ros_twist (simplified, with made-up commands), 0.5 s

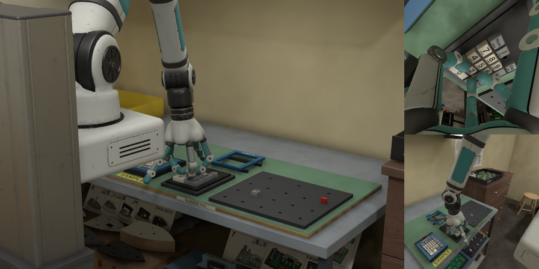R 483 154 39, 1 -11 -99, 9 -99 11, 20, tips 0 -18 133, 111 -36 131, 11 15 133, -11 15 133, -113 -37 129. Base. Camera -658 -990 640, 69 66 -29, 69 -72 0

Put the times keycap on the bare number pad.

twist: {linear: {x: 0.036, y: -0.134, z: 0.050}, angular: {x: 0.08, y: 0.01, z: 0.01}}
gripper: {position: 0.021}
thumb: {thumb_x: 0.000, thumb_y: 0.011, thumb_z: -0.012}
index: {index_x: 0.000, index_y: 0.000, index_z: 0.000}
middle: {middle_x: 0.000, middle_y: 0.000, middle_z: 0.000}
ring: {ring_x: 0.001, ring_y: 0.000, ring_z: -0.002}
little: {little_x: 0.000, little_y: 0.000, little_z: 0.000}
cmd_vel: {linear: {x: 0.000, y: 0.000}, angular: {z: 0.000}}
